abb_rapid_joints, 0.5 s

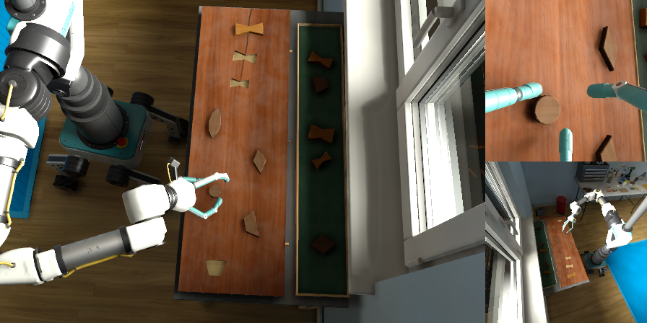R joints 95 89 -97 120 -85 43 -138, 522 -248 65, 45 44 -78, 88 -35 31, 58, tips 0 -37 200, 29 16 199, -31 17 199. Torso joints 225. Base. Camera 660 -573 1377, -6 30 -95, 98 22 0
MoveAbsJ [94.9,88.6,-96.8,120.3,-84.9,42.7,-137.7], vmax, fine, tool0;
g_MoveTo 57.8;
Set_thumb [0.0,-37.1,199.8];
Set_index [28.8,16.5,199.3];
Set_middle [-31.1,17.4,199.2];
Set_torso [225.0];
Set_base [0.0,0.0,0.0];

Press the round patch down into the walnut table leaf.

MoveAbsJ [93.5,87.2,-97.0,115.3,-81.4,41.7,-143.3], vmax, fine, tool0;
g_MoveTo 55.7;
Set_thumb [0.0,-34.3,199.7];
Set_index [28.9,16.4,199.3];
Set_middle [-29.9,17.2,199.2];
Set_base [0.1,0.1,0.0];
